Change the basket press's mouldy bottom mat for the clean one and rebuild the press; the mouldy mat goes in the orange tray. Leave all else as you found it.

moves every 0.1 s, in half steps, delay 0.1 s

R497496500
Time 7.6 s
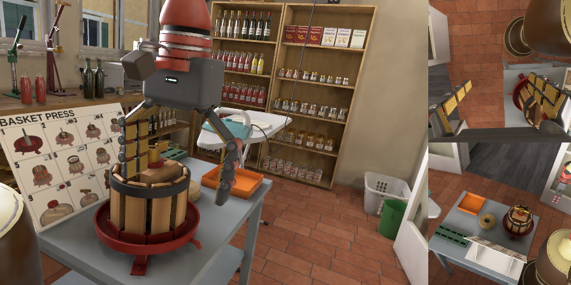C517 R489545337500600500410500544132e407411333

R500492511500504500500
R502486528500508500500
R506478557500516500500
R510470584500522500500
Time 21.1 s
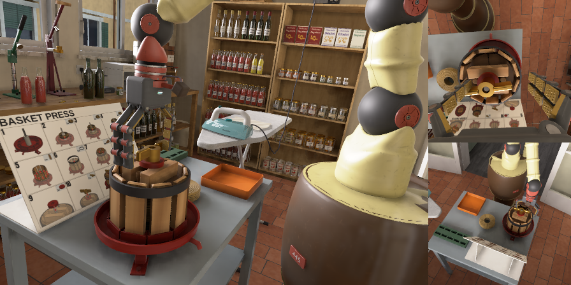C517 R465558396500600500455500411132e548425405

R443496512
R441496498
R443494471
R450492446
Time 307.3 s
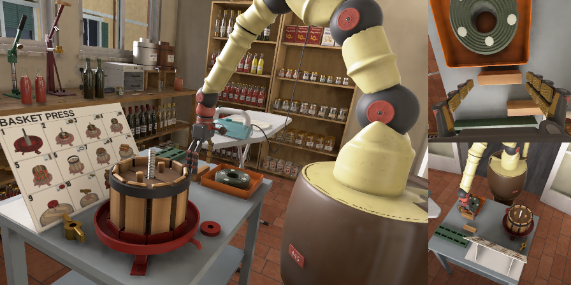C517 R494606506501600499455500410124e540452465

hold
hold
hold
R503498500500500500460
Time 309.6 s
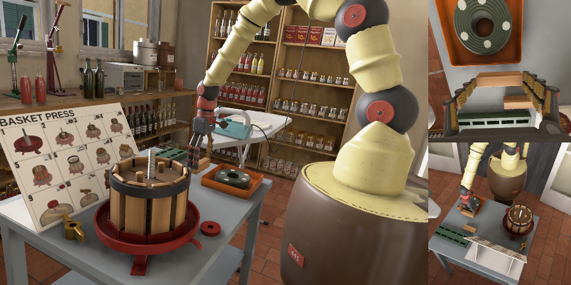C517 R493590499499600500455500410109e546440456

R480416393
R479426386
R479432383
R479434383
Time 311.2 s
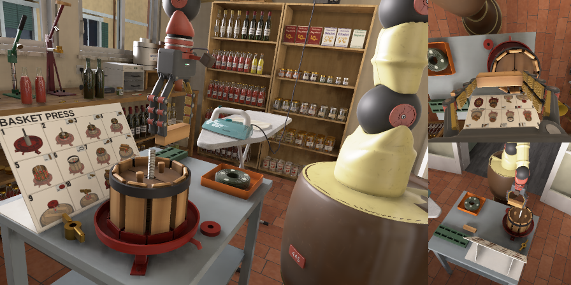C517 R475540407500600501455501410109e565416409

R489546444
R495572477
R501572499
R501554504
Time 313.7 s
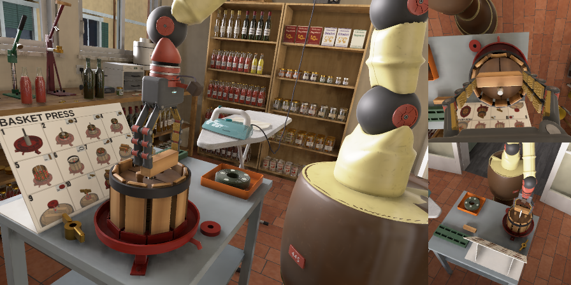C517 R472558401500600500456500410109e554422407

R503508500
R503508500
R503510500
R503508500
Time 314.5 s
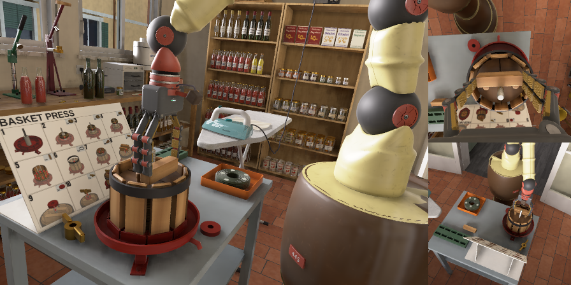C517 R472562401500600500456500410109e551424407

R503506500
R503508500
R501508499
R501506499
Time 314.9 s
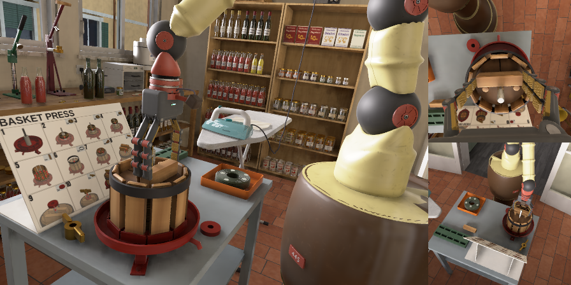C517 R473564401500600500456500410109e550424407

R503496500
hold
hold
hold
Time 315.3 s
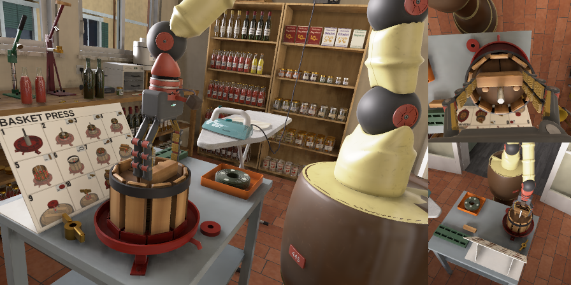C517 R472564401500600500456500410109e550424407

hold
hold
R500498500501500501515
hold
hold
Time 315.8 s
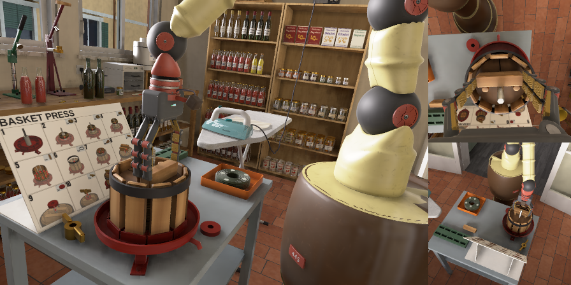C517 R472564401500600500456500410109e550424407

hold
hold
hold
hold
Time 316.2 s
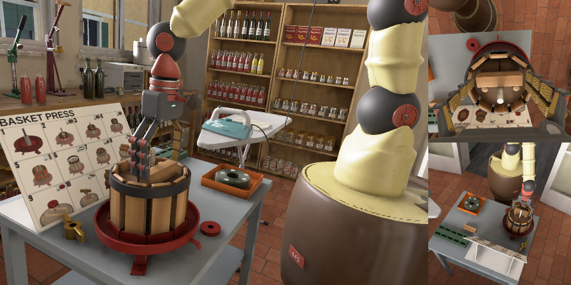C517 R472565401500600500456500410124e550424406

hold
R503496500
hold
R503494500
R503490500
R501482501
R501470501
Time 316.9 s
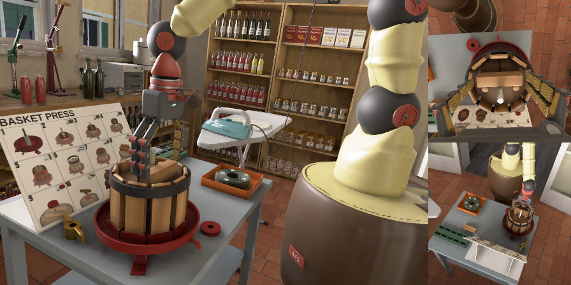C517 R472563401500600500456500410124e551424407

R500450511
R500428533
R496428564
R495456600
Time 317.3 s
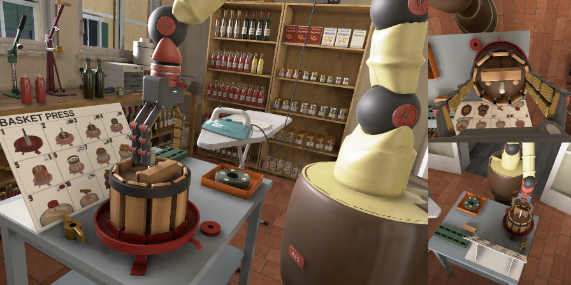C517 R472553405499600500456500410124e558420409

R492494624
R489522633500502497500
R489536630
R492542627
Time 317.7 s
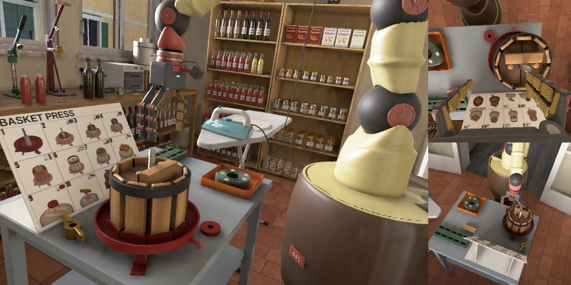C517 R470552429500600499456499410124e553422419

R494544626
R494544626
R492544624
R492546624
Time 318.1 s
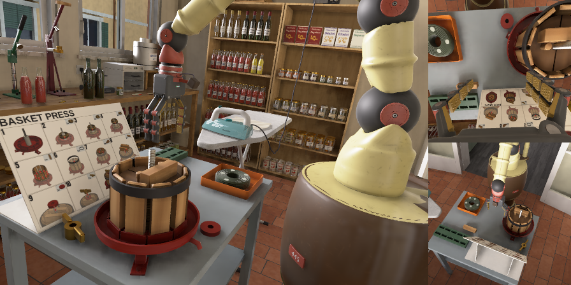C517 R467562454501600499456499410124e545429431

R492550624
R493554621
R494560617
R493568610
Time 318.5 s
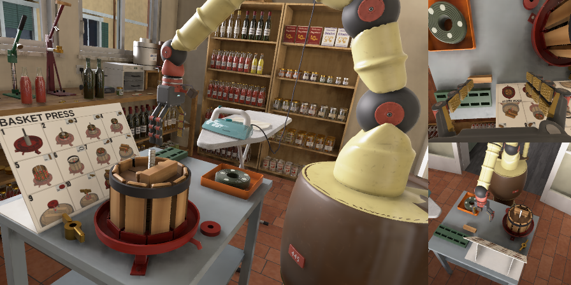C517 R465574482501600499456499410124e538439445

R495578597
R496588578
R498584554
R500564527
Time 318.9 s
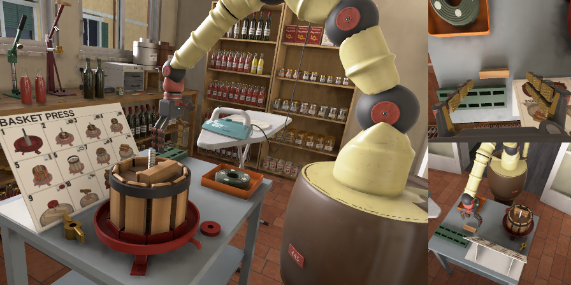C517 R464589498501600499456499410124e530452457

R501538510
R503516500
R503506497
R501500499
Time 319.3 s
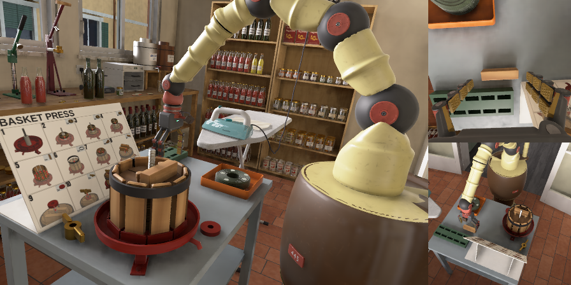C517 R464596501500600500456500410124e529455458

hold
hold
hold
hold
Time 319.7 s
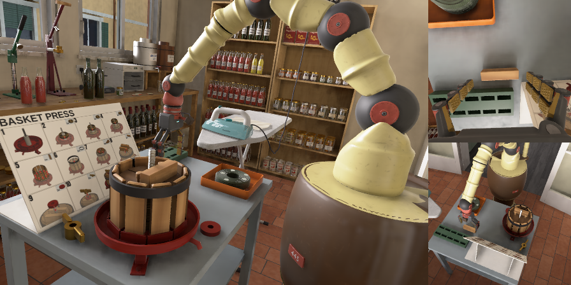C517 R463597500500600500456500410124e529456458

hold
R503496497
hold
R503496497
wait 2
R501516499
R501536499
R504548499
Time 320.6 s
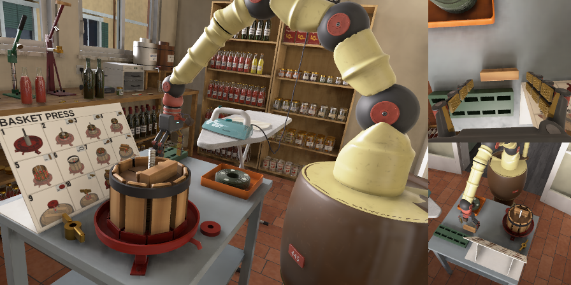C517 R464601500500600500456500410124e527458459

R503538500
R504522499
hold
hold
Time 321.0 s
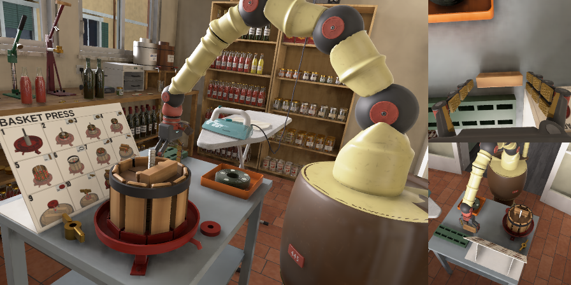C517 R464606500500600500456500410124e526461460

R501496499500498500460
R501496499500498500460
R501496499500500500460
hold
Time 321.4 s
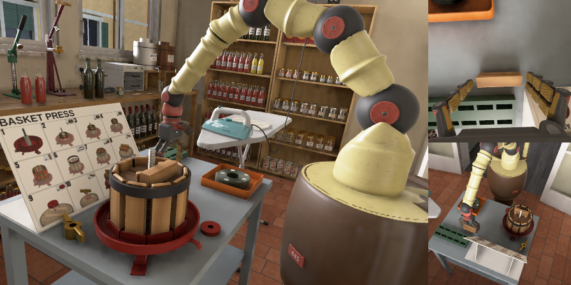C517 R464606500500600500456500410121e526462460

hold
R503496500500500500460
R503496500500500500460
R503498500500500500490
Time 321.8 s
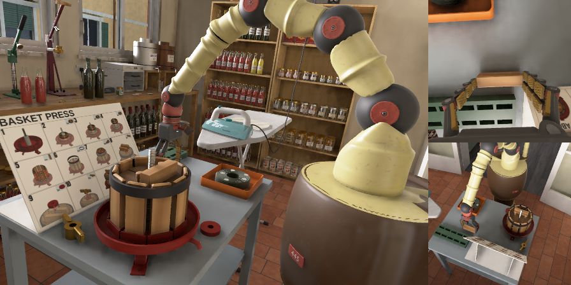C517 R464606500501600500456500410109e526462460

R501498499501500501490
R501498499501500501490
R501498499500500500500
hold
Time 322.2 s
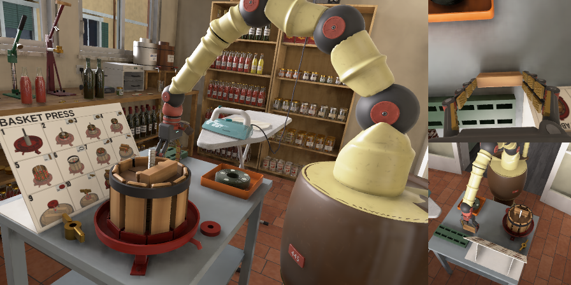C517 R464606500500600500456500410109e526462460

hold
hold
hold
R503480497
R503460497
